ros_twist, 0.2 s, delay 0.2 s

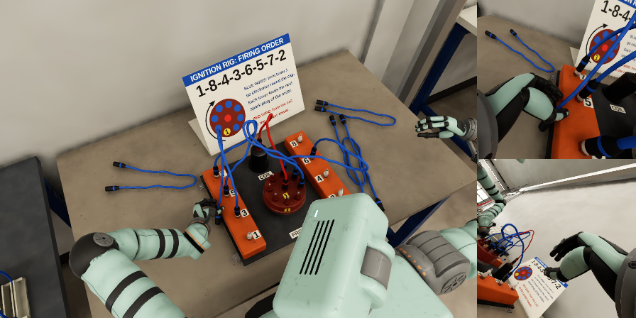R 358 -550 235, 51 71 -48, 24 42 87, 22, tips 12 22 104, 20 57 105, 5 57 105. L 496 52 59, 18 -83 -53, -89 -37 27, 22, tips 12 -22 104, 20 -56 105, 6 -57 105. Base. Camera 4 189 1052, 52 -23 -83, -44 -90 -3

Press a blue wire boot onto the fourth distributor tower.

right_twist: {linear: {x: 0.000, y: 0.000, z: 0.000}, angular: {x: 0.00, y: 0.00, z: 0.00}}
right_gripper: {position: 0.022}
right_thumb: {thumb_x: 0.000, thumb_y: 0.000, thumb_z: 0.000}
right_index: {index_x: 0.000, index_y: 0.000, index_z: 0.000}
right_middle: {middle_x: 0.000, middle_y: 0.000, middle_z: 0.000}
left_twist: {linear: {x: 0.000, y: 0.000, z: 0.000}, angular: {x: 0.00, y: 0.00, z: 0.00}}
left_gripper: {position: 0.015}
left_thumb: {thumb_x: 0.005, thumb_y: -0.034, thumb_z: -0.007}
left_index: {index_x: -0.001, index_y: 0.011, index_z: -0.003}
left_middle: {middle_x: 0.000, middle_y: 0.014, middle_z: -0.005}
cmd_vel: {linear: {x: 0.000, y: 0.000}, angular: {z: 0.00}}
